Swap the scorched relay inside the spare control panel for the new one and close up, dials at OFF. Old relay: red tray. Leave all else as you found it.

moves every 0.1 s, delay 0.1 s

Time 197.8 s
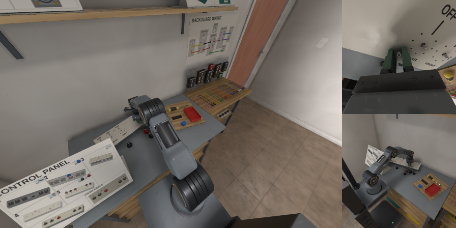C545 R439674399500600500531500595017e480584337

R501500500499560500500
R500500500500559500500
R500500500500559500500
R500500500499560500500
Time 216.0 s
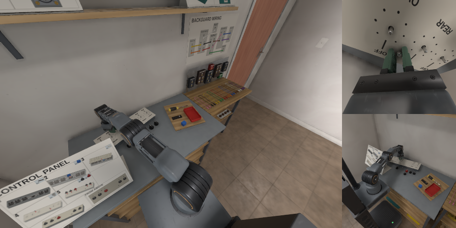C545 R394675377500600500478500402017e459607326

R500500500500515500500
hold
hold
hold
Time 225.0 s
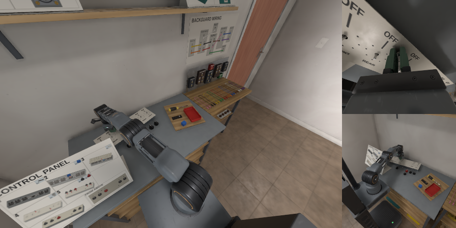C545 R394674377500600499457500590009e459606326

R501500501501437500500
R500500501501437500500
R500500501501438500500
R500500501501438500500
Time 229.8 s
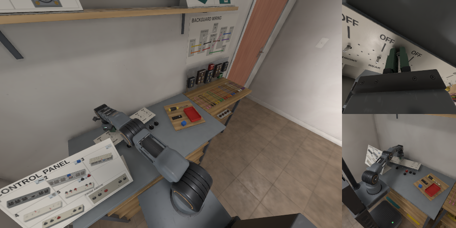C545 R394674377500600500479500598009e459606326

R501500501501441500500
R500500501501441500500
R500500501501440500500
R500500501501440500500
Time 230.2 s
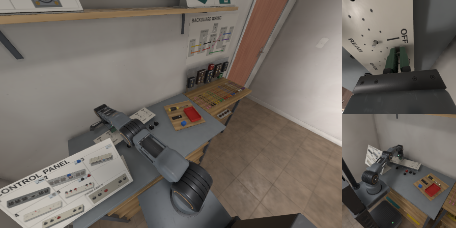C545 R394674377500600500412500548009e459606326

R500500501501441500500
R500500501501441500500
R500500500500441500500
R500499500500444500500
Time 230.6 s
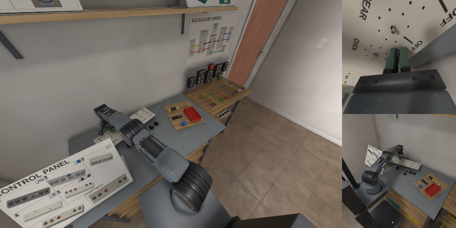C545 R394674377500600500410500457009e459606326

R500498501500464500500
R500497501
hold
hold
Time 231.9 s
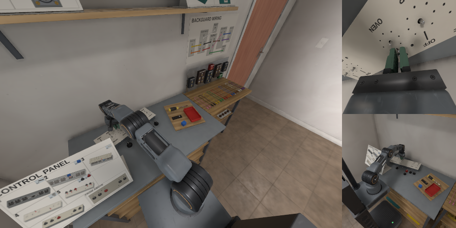C545 R408669382500600500403500475009e467589328

R551504519499544500500
R551504519499544500500
R551504520499544499500
R551503520500544499500
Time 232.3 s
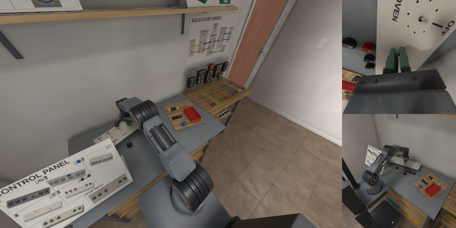C545 R429670390499600500407500538009e477581332

R551503519500544499500
R551503519500544500500
R551504520500544500500
R551504520500544500500
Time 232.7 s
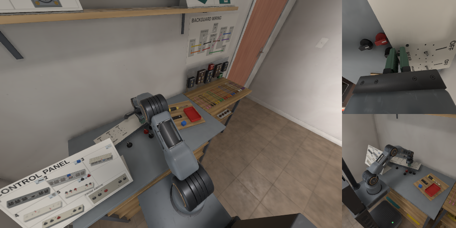C545 R450672399500600500448500586009e487577336

R551504519499544499500
R551503519499544499500
R551504519500544500500
R551504519500544500500
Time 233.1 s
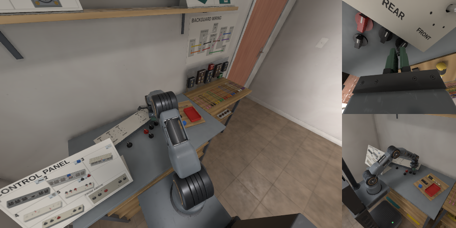C545 R471673407500600499510501600009e497577341

R551504519500544500500
R551504520500545499500
R551503520500545499500
R549504518500542500500
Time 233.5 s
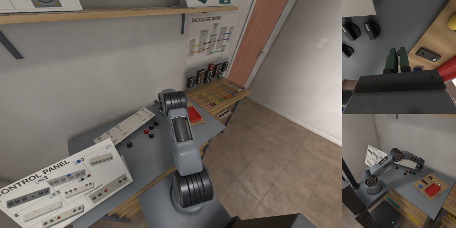C545 R492675415500600499567500574009e507580345

R541509515500535500500
R529513511500525500500
R514511505500513499500
R504506502
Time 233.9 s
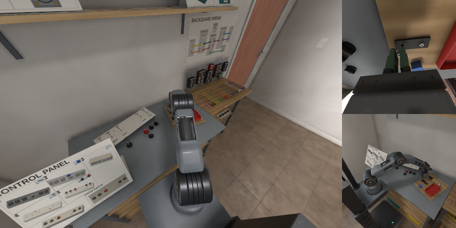C545 R507679420500600499593500537009e514585348

hold
hold
hold
hold
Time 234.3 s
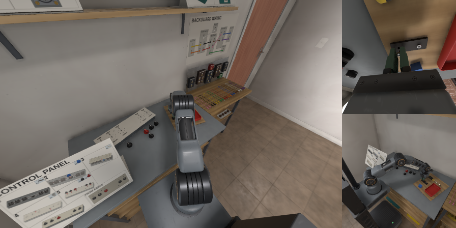C545 R508680421501600499593500536009e514586349

hold
R500504500
R500508499
R500510499
R500508500
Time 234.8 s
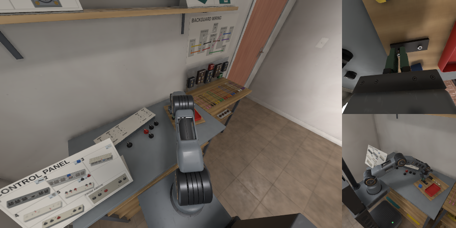C545 R508683420501600499593500536009e513587349

R500505501
hold
R500500500
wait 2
R500501500
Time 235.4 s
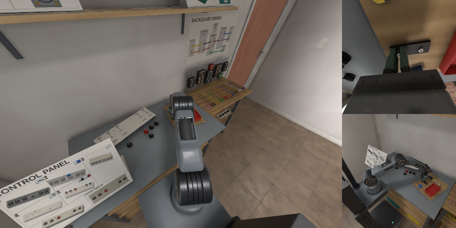C545 R508684421501600499593500536009e513588349

R500502500500500500510
R500501500500500500508
hold
hold
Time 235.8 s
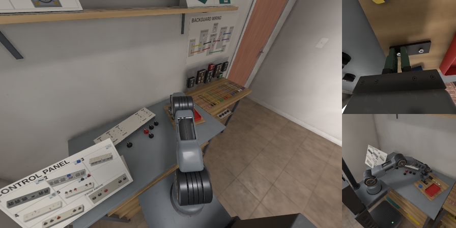C545 R508684421501600499593500536017e513588350

R500498500
R500486500
R499473499502502501505
R493471497509509501500
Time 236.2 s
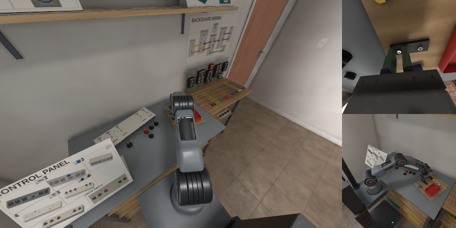C545 R508679420500600500594500535017e514584348

R486478493516516502500
R478482491521520504500
R473482489523521508500
R469483487524517512500
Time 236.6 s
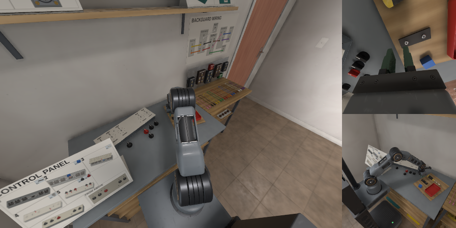C545 R499670417498596528600500509022e510569338

R465485484524511513500
R463488483524502512500
R461490481523496511500
R458492478522497516500
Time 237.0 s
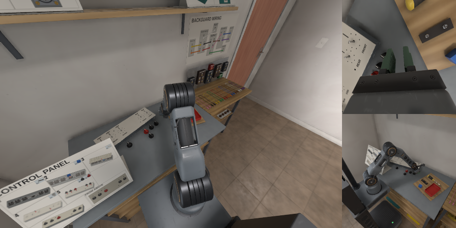C545 R485665410485580559599515505022e506559328

R452494473520501524500
R450498468515504532500
R451501466509504538500
R451505463504502542500
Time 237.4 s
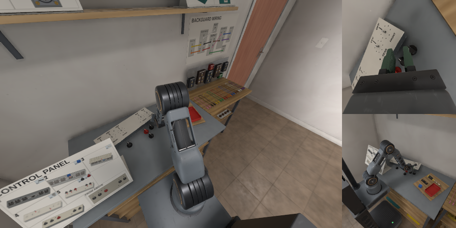C545 R465663397460553575584553508022e499560327

R452508461501500544500
R455512459498497544500
R459515460495494544500
R463518460492491543500
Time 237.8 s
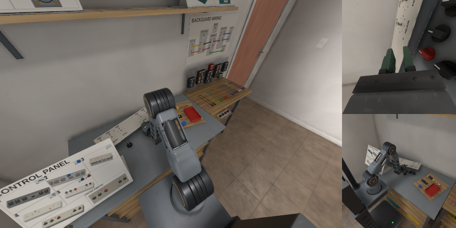C545 R447667380435522573538592506022e486572332

R468519463492490540500
R480513477495493526500
hold
R499501500
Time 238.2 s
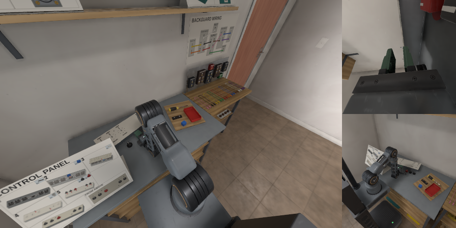C545 R438672370424500566500600500022e477587336

hold
hold
R500500500
hold
hold
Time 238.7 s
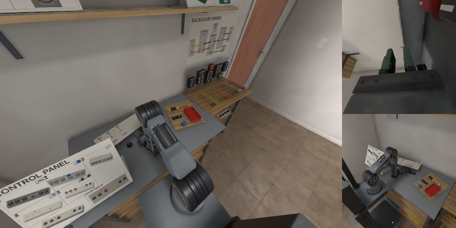C545 R438672370424500565500600500022e477587336

R491506507
R482511514
R481509515
R485503512
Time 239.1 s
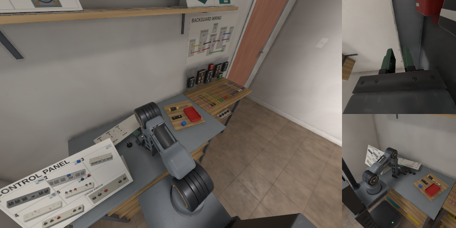C545 R433675374424500565500600501022e475591336

R488500510
R489500510499500500500
R493500506
R497500502
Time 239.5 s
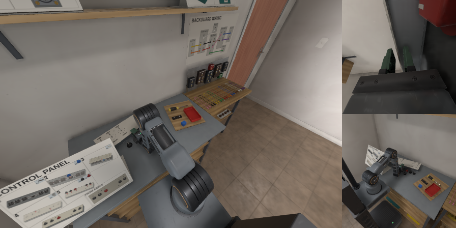C545 R428675378424500565500600500022e474591335

hold
R499500501500500500478
hold
hold
hold
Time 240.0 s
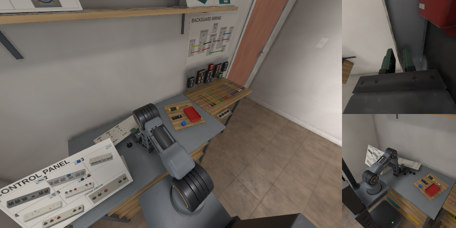C545 R428675378424501565500600499014e474591336

hold
hold
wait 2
R499499500501500501500
R499497500
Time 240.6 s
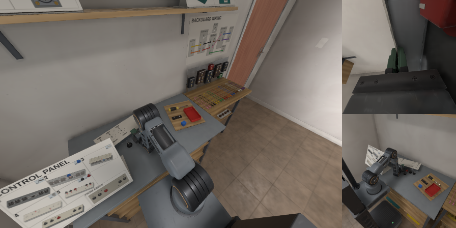C545 R428675378424500565500600500003e474591335

R499492500
R499485500
R499482500
R500482500
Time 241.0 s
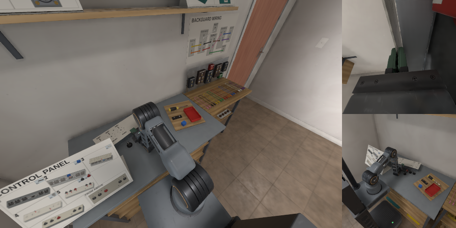C545 R428671378424501565500600499003e475587334

R500488500
R500495500502500502500
hold
R500499500501500501500
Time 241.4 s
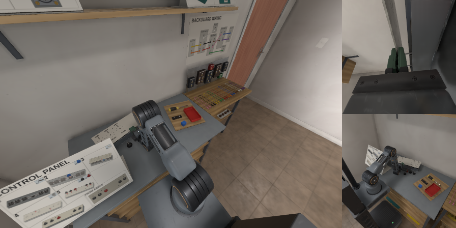C545 R428669378424499565499600500003e475585333

hold
hold
R506490503
R514482507501501501500
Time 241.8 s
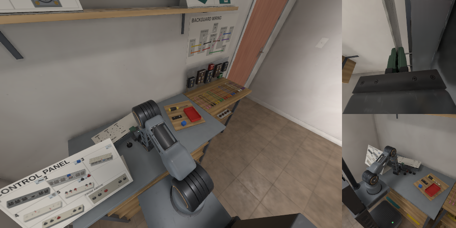C545 R429667378424500565500600500003e477584333

R531483515501502502500
R544493521501503501500
R552499525501504501500
R553499525501505501500
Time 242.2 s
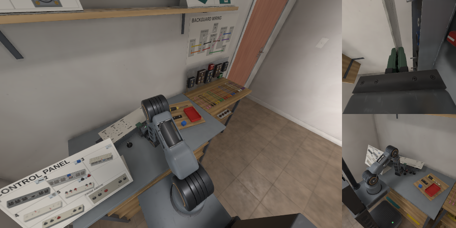C545 R447663387427499568499600501003e488580338

R553499525501505501500
R553499525501504501500
R553500525501504501500
R553499524501505500500
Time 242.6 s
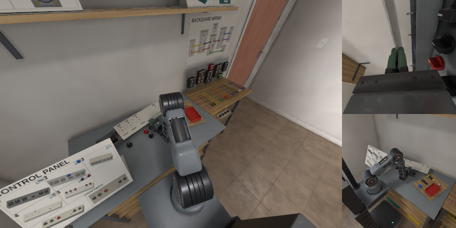C545 R466663396430499571499600501003e505581345

R553499520501505500500
R554498517501504501500
R555499511501503501500
R556499506501504501500
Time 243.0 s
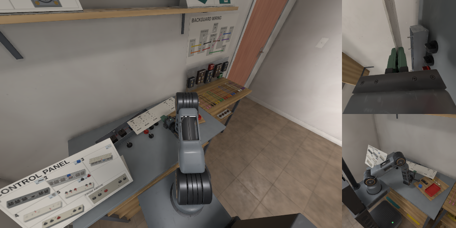C545 R488663403433499574499600501003e522581346

R557499502501504501500
R557499499501504501500
R557499498501503500500
R557499497501503500500
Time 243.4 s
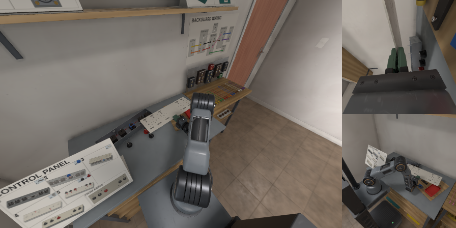C545 R515663403436499577500600501003e538582344

R557499497501503501500
R555500494500504501500
R552501488
R548502480501503500500
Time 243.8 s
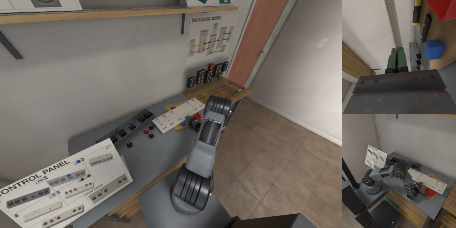C545 R535664400439499579499600500003e553583339

R544503472
R541505466501502501500
R538506460501502501500
R536507458
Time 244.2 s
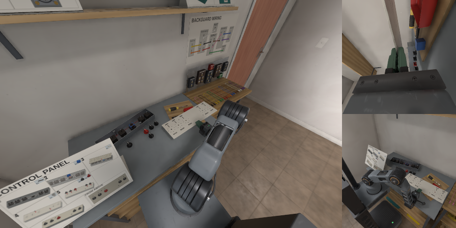C545 R552666387441499580499600501003e567584330

R535507456501502501500
R535507456
R534508457500502500500
R532511461
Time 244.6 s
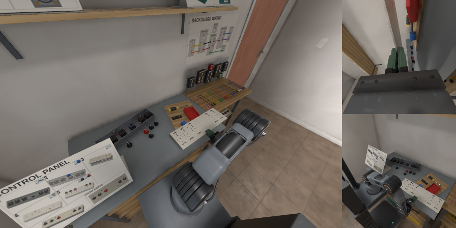C545 R567669369442499581499600501003e580587317

R522520473
R512529486501501501500
R503537496
R500537499
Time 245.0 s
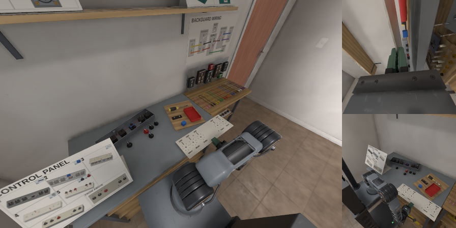C545 R574680361443499582499600501003e587598312

R499529500
R499518500500500500500
R500508500
hold
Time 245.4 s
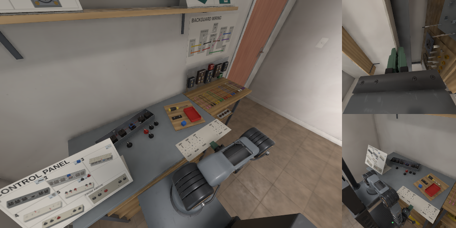C545 R574689361443498582498600501003e588606313

hold
hold
R500501500
R500500500498500497519
hold
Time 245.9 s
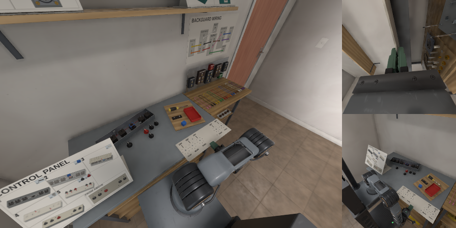C545 R574688361443499582498600500003e588606313

R500500500
hold
hold
hold
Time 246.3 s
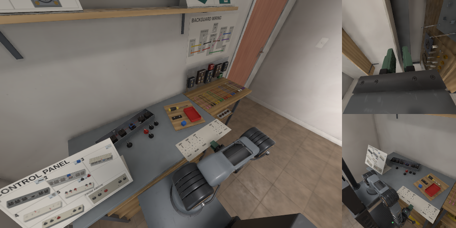C545 R574689361443500582500600500022e588605313

R500500499
R505500493
R510498486
R513492481
R513484480
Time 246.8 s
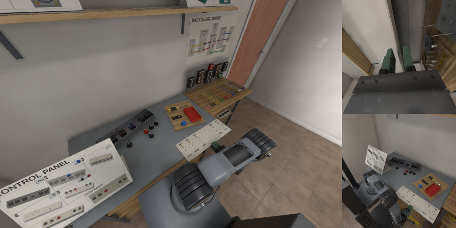C545 R576688357443500582500600500022e590604308

R514472480
R511466484499501498500
R496472507496504486500
R478483533493507472500
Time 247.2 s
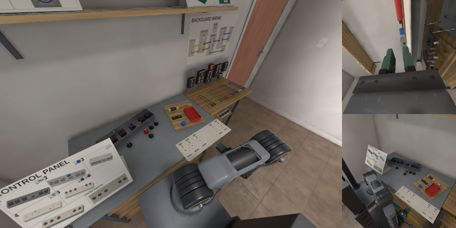C545 R581677351444503583503600499022e588590303

R467488547491505464500
R464489547491501461500
R463489544492496461500
R462488542492493462500
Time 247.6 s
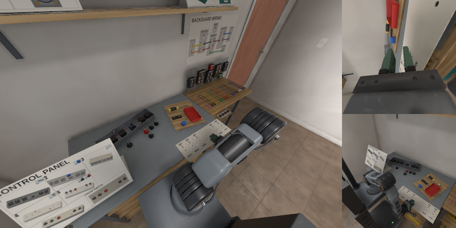C545 R566671371461542582558581486022e567569315

R461488539493492464500
R459488536494490466500
R456488534495489469500
R453488533495488471530
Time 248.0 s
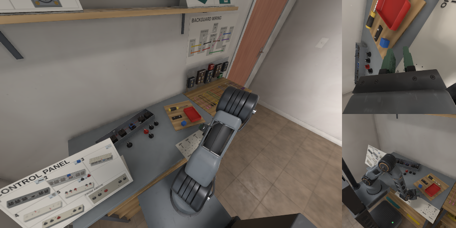C545 R552667384475563574588547490022e544557320

R449489530494488474500
R445490528494487476500
R440492525492486479500
R440493521492487482500
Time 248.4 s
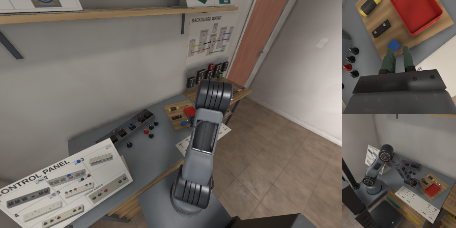C545 R530663397488575565599511506022e526553321

R456496513494491488500
R474498506496495493500
R486499503498497496500
R487500503498497497500
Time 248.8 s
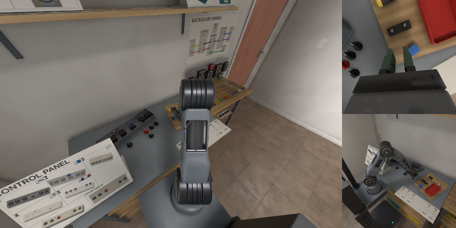C545 R514662402494582557598495517028e518553322

R486500503498497497500
R485500503498497498500
R486499503498498498500
R486499503499498497500
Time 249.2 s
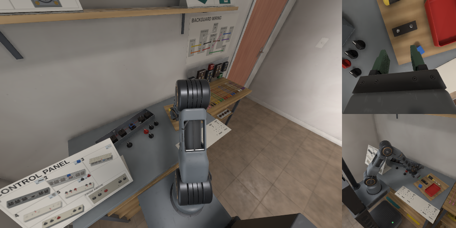C545 R508662403495584555597492521052e515554323

R487499503499498496500
R486499503499498496500
R486500503499498496500
R486500503498497497500
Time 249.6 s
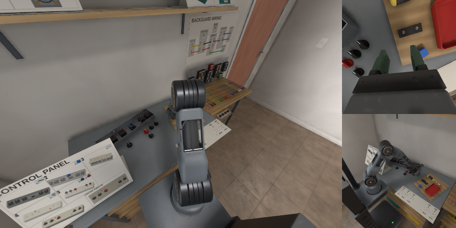C545 R503661404497585552596488525052e512554323

R486499503498497497500
R469498504496495494500
R447498505493492489500
R430500504490490487500
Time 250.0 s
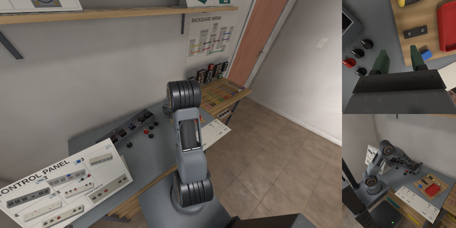C545 R492661406501587548593482531052e505557325

R427502500488489489500
R427503494486489493500
R428504490485488495500
R427505486483487498500
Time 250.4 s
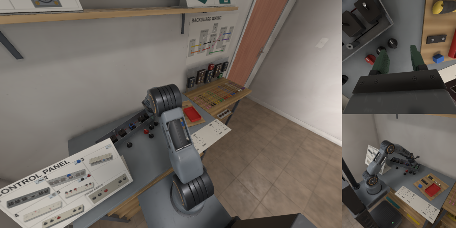C545 R459662404508595531582476552052e490566329

R428505482482486500500
R430505478481484503500
R432506475481483505500
R452513482486487504500
